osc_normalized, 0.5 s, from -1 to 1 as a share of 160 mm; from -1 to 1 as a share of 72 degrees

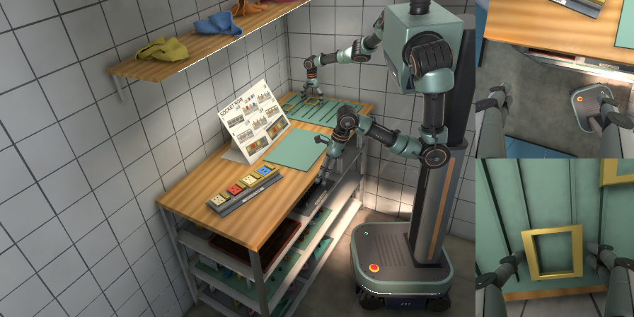R 400 -652 29, 1 0 -100, 82 -57 0, 97, tips 0 -58 146, 12 57 147, -12 57 147. L 385 247 168, 29 0 -96, -35 -93 -11, 126, tips 0 75 145, 12 -74 147, -12 -74 147. Base. Camera 462 1349 1011, 19 -81 -56, -98 -12 -15

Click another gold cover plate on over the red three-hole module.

[0.003, 0.000, -0.004, 0.000, 0.000, 0.000, -0.07, 0.000, 0.087, 0.000, 0.000, -0.083, 0.000, 0.000, -0.084, 0.000, 0.000, 0.000, 0.000, 0.000, 0.000, 0.000, -1.00, 0.000, 0.000, 0.000, 0.000, 0.000, 0.000, 0.000, 0.000, 0.000, 0.000, 0.000, 0.000]
